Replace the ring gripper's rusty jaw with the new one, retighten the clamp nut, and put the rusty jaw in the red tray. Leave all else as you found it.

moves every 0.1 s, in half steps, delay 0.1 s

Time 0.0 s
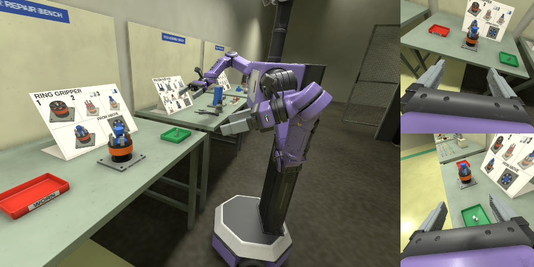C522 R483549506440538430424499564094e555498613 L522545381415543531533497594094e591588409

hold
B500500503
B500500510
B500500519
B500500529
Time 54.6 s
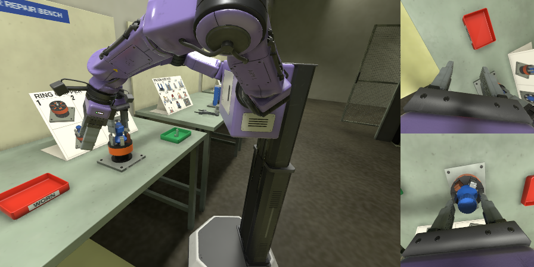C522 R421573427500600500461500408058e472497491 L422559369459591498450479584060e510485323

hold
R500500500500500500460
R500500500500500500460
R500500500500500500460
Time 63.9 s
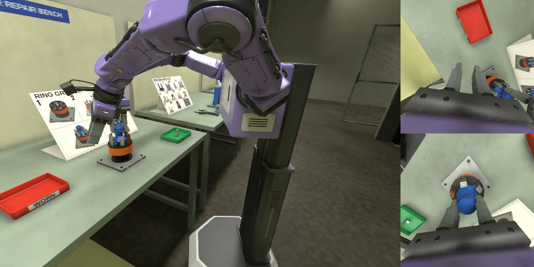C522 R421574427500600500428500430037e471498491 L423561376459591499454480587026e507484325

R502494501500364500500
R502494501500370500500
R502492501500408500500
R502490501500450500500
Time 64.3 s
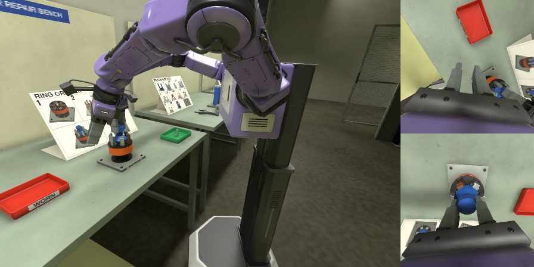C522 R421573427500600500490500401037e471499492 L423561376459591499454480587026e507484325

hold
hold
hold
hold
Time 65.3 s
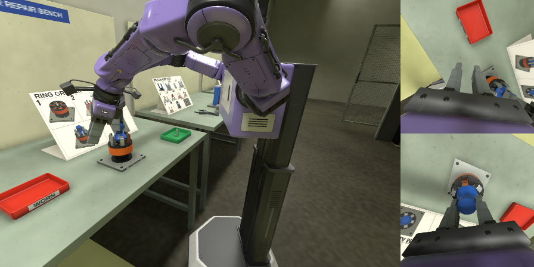C522 R420571427500600500511500401037e471498492 L423561376459591499454480587026e507484325

R500488500
hold
R500496500
hold
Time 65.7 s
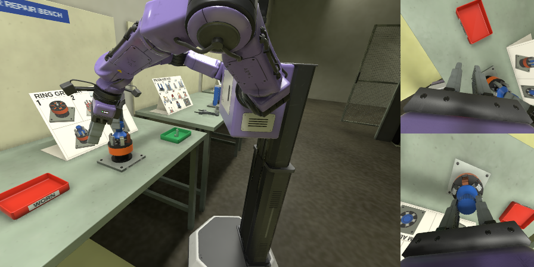C522 R420569427500600500511500401037e472497492 L423561376459591499454480587026e507484325

hold
R502492501
R502484501500504500500
R500474500500512500500
R500468500500522500500
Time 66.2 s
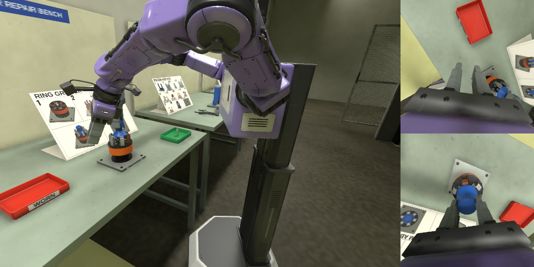C522 R421567427500600500509500400037e472496492 L423561376459591499454480587026e507484325

R501466503499530502500e509476500
R501468507498538504500
R498476517496542509500
R497484525491542514500
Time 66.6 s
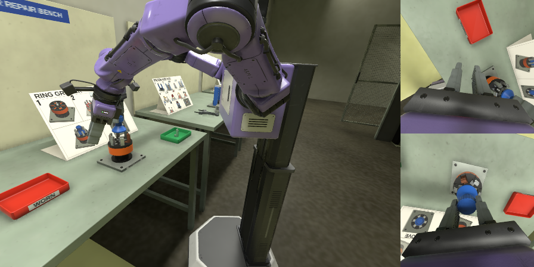C522 R421563428499600499492499400037e473493493 L423561376459591499454480587026e507485325

R495490533490540517500
R495492538486540520500
R495494542487540518500
R496496545485542517500
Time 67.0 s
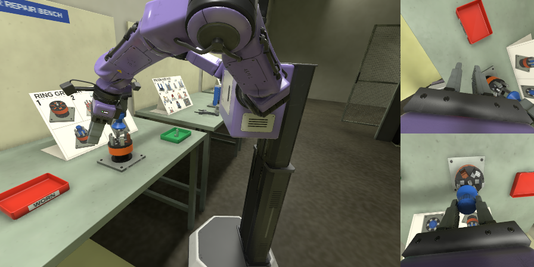C522 R420561434487599494468491406037e474490502 L423561376459591499454480587026e507485325

R498496546486542515500
R498496546485544513500 L501500503
R497494547486544511500 L502502514498504499500
R499496548486544506500 L505504531497508501500
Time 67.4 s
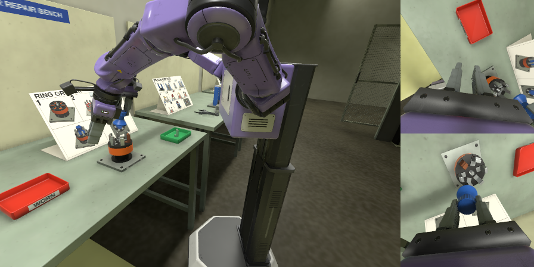C522 R419561442475596490445478420037e478487515 L423561377459591499455480587026e507484326

R498496550486544506500 L508510562497514501500
R500496551487544505500 L512514590496520500500
R500496551487544505500 L517518612496524500500
R499496553488546503500 L517520626496528500500
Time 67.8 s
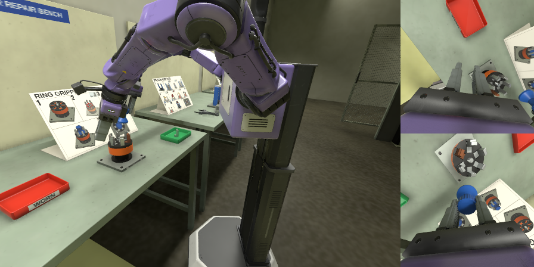C522 R419560451469595490427470439037e481486523 L425563390459591501464483592026e501483332

R499496553486546502500 L520522629496528500500
R500496551486546502500 L520522629491528500500
R500494551485544504500 L519520627486528502500
R500496551485544504500 L517520621479526501500
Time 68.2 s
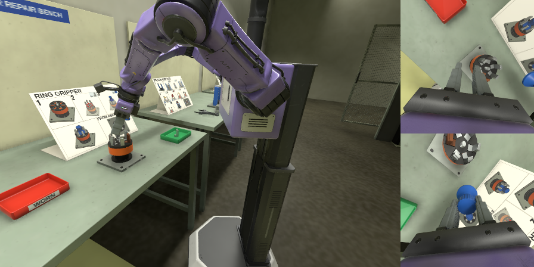C522 R418560458466594490415465460037e484485529 L427566409459591503477486596026e494482342

R500496551483542503500 L514524604479522503500
R498494546482538505500 L511526583481516502500
R499496535487530505500 L509524551488510503500
R499496524491522505500 L505518527
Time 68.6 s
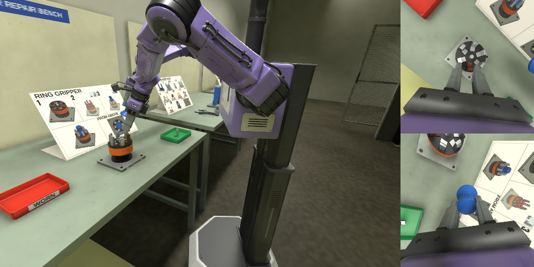C522 R418559468461591490409460488037e489486538 L430571427458591497490499599026e485481362

R501498512495512502500 L503510508497502501500
hold
L500502500
hold
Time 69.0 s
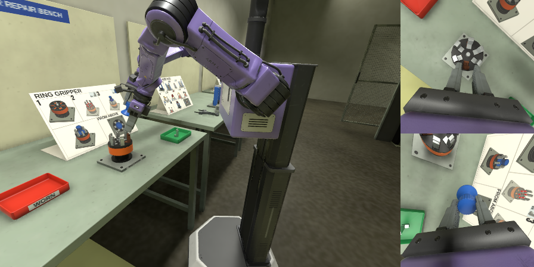C522 R418559469460591490409459494037e490487539 L430572428458591496491500600026e485481364

hold
R500498500
L501502498
L501508498
L501520498e495504506
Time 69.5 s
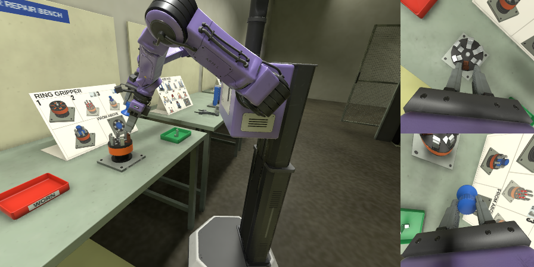C522 R418559469460591490409459494037e490487539 L430572428458591496491500600026e484482364

L500532500e491508509
L500538500
L502538501
L502532501500502500500
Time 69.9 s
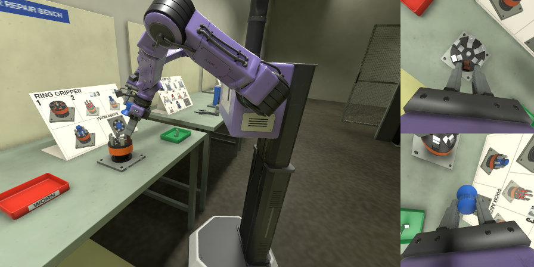C522 R418559469460591490409459494037e489487539 L430577428458591496491500600026e483483366

L503522499
L501514498
hold
hold
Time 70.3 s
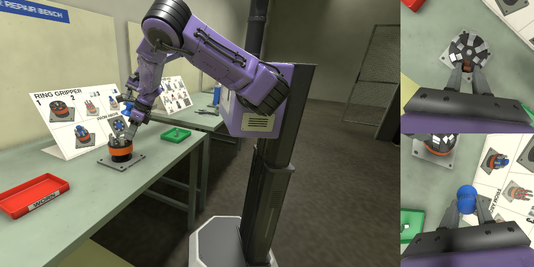C522 R418559469460591490409459493037e489487539 L430582428458591496492500600026e482485367

hold
L502498501500500500474
hold
hold
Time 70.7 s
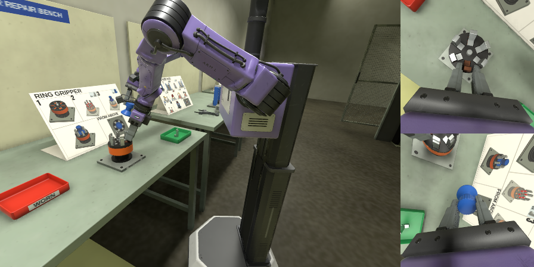C522 R418559469460591490409459493037e489487539 L430582428458591496492500600014e482485367

hold
L500496500
L500492500
L500478500
L500462500
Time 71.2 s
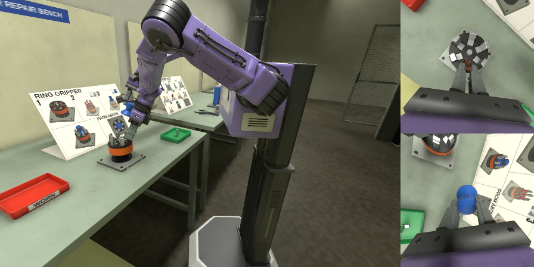C522 R418559469460591490409459493037e489487539 L430581428458591496492500600014e482485366

L500446500
L502434501
L502436501
L500446500
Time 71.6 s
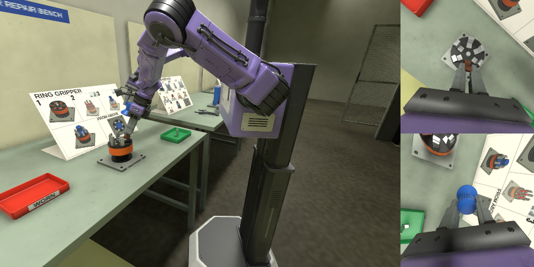C522 R418559469460591490409459494037e489487539 L430572428458591496492500600014e485480364

L500464500
hold
hold
hold
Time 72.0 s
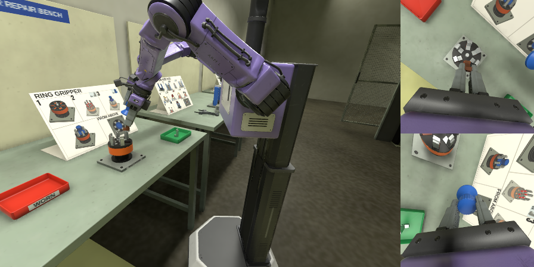C522 R418559469460591490409459494037e489487539 L430566428458591496492500600014e486479363

hold
L493498488504500500500
L481498475507498499500
L460496450513498500500
L444496428518498500500
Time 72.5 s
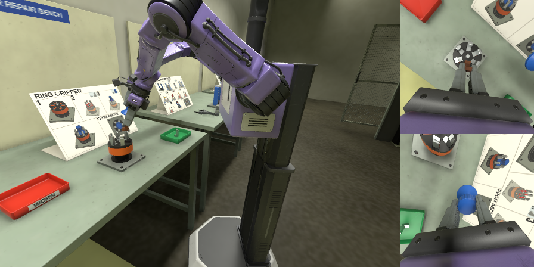C522 R418559469460591489409459494037e489487539 L428566426458591498491498600014e487480359

L430500411518498500500
L423504401515496501500
L419514396510494503500
L419522396505492503500
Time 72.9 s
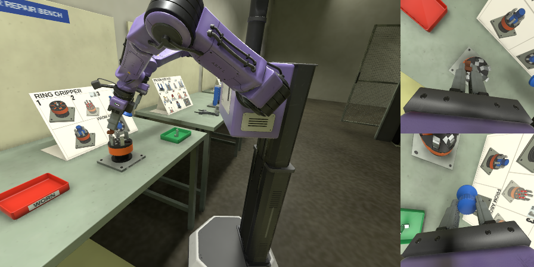C522 R418559469460591490409459493037e489487539 L416566411459591507490488599014e488486346

L421534397498492504500
L422544396494490504500
L425554397490490502500
L428560401488490501500
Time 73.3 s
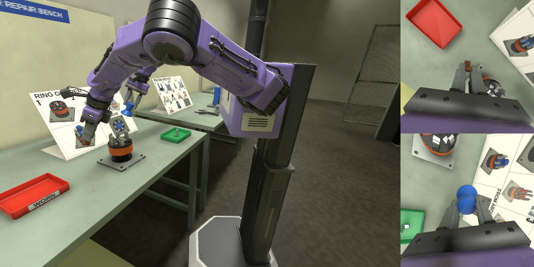C522 R418559469460591490409459494037e489487539 L402572394457590504485488598014e486493342

L431568404487490500500
L433570410487490500500
L441570420487490498500
L453564437489492499500
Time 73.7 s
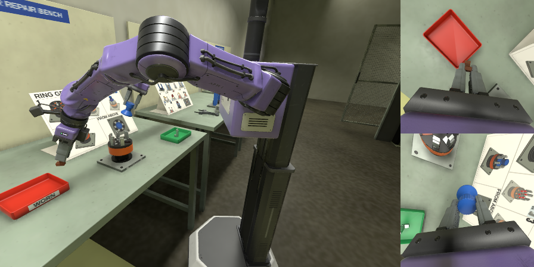C522 R418559469460591490409459494037e489486539 L390584377458591495479495598014e482502345

L469550458
L484532479496498500500
L494516490
hold
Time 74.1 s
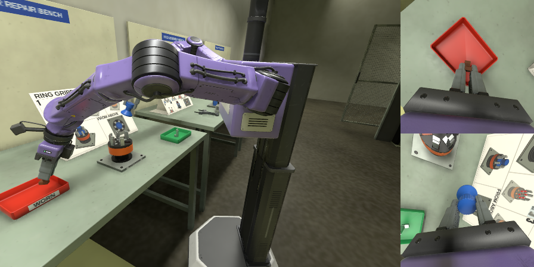C522 R418559469460591490409459493037e489487539 L385592370459591490476499597014e479508347

hold
hold
L501506503
L501512503
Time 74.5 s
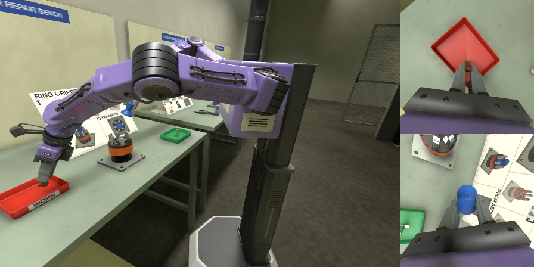C522 R418559469460591490409459493037e489487539 L385593370459591490476500597014e479509347

L502526501499500502500
L500534500
L502540501499500502500
L500534500
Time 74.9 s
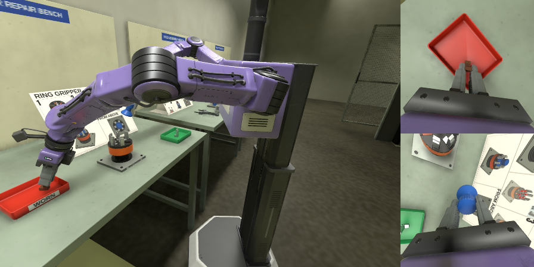C522 R418559469460591490409459493037e489487539 L385598370458590490476500597014e478511348

L500524500
L501516498499500502519
hold
hold
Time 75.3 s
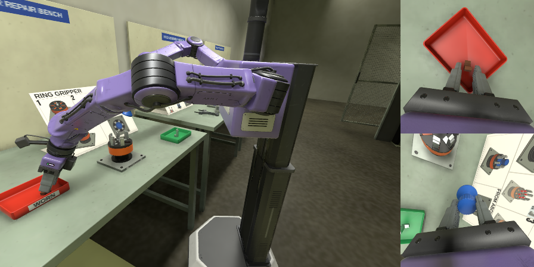C522 R418559469460591490409459494037e489486539 L385601370458590489476500597033e478513349

hold
hold
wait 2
L500488500
L502474501
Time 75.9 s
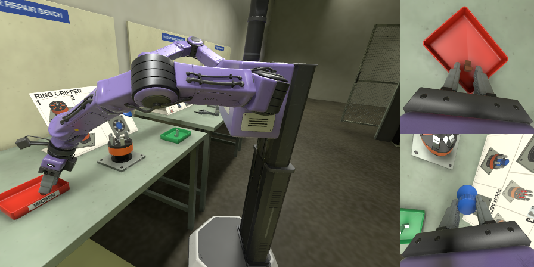C522 R418559469460591490409459494037e489487539 L385602370457590489476500597033e478513349

L504450502
L509428500e512450488
L520412501
L535402501
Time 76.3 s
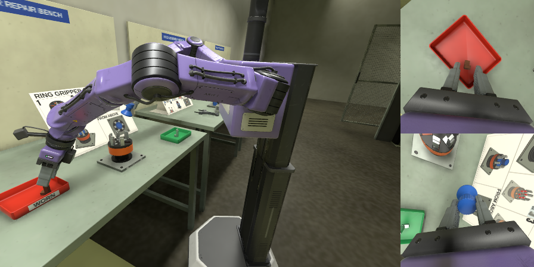C522 R418559469460591490409459493037e489486539 L386591370457590490476500597033e480506347

L548396501
L557394501
L559394502
L557400501
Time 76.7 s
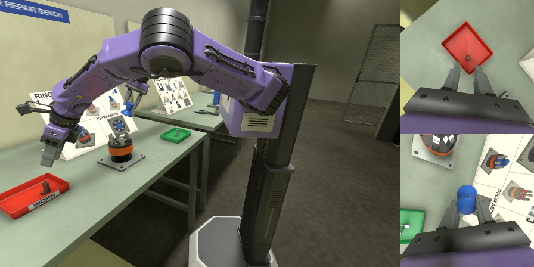C522 R418559469460591490409459493037e489487539 L395573370457590490476500597033e488493340

L547420500
L535442501
L520468501
L509484500501500498500
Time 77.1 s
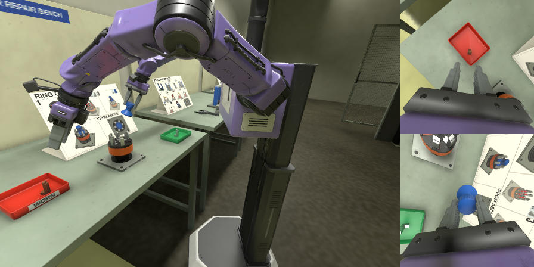C522 R418559469460591490409459493037e489487539 L401562371457590490476500597033e493487337

hold
hold
hold
B501500495
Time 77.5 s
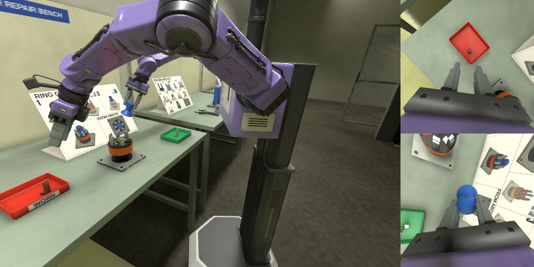C522 R418559469460591490409459493037e489486539 L402561370458590490476500597033e494486336

B505500481
L499502502 B511500462
R497500505 L497502507 B514499449
R497502507 B515499446
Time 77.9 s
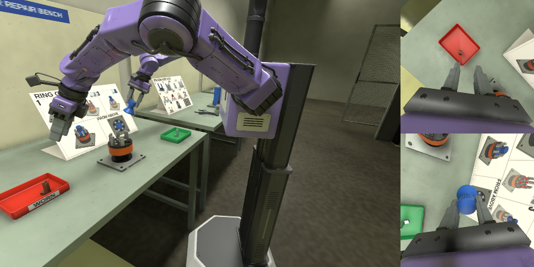C522 R418559483459591494409459502037e496486546 L392561386457590494486499599033e481486343

B513499455
B508500472
hold
R504494491 L505498489
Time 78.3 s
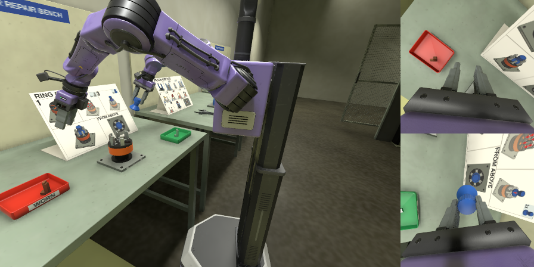C522 R419559497459591497409459511037e503487552 L384561403457590498495500600033e468486351

hold
hold
hold
hold
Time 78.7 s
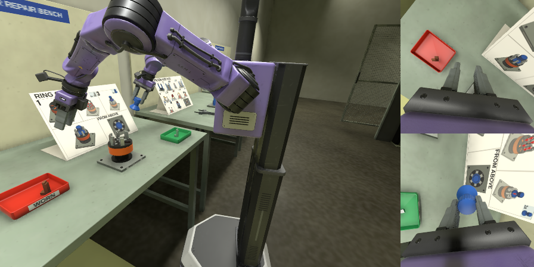C522 R419559496459591497409459511037e502486551 L384561402457590498495500600033e469486351

hold
hold
L513502511502502501500
L525508527503504499500
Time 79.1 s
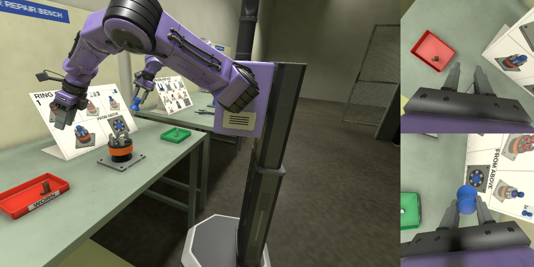C522 R419559496458591497409459511037e502486551 L385561402456590498495500600033e469486350

L546514551505506498500
L563518568506508496500
L553516557505506498500e494520490
Le488548474
